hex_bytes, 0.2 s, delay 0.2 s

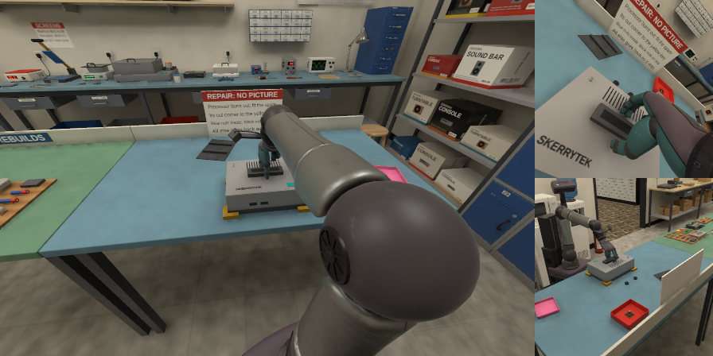R -6 377 543, 1 100 0, -14 0 99, 52, tips 15 13 124, 24 80 125, 7 80 125, -10 41 59, -22 40 54. Base. Head -24 37. Camera 1341, 0 60 80, 100 0 0

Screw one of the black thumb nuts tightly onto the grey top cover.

872A247E87FC80A80D9258007E9807800800800800800800800800800800800800800800800800800
